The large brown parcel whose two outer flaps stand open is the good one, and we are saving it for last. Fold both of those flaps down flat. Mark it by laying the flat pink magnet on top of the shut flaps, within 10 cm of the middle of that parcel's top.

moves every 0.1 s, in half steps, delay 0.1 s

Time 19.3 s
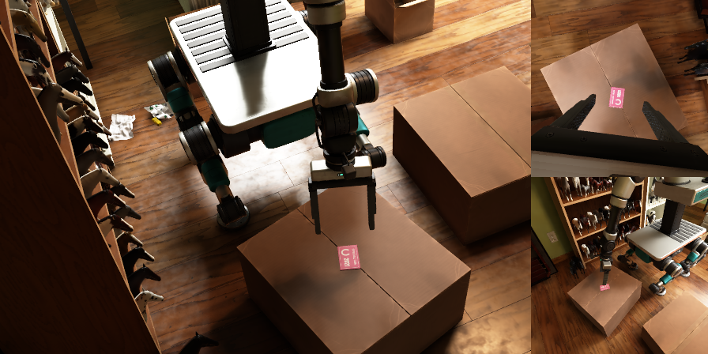C546 R506793479500597476400500499110e500645534

hold
hold
hold
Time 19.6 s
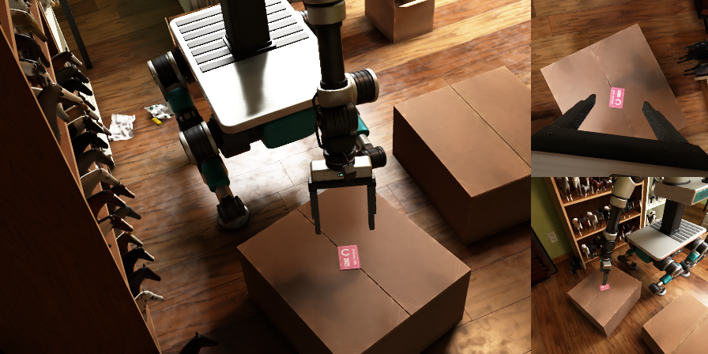C546 R506793479500597476400500499110e500645534

done
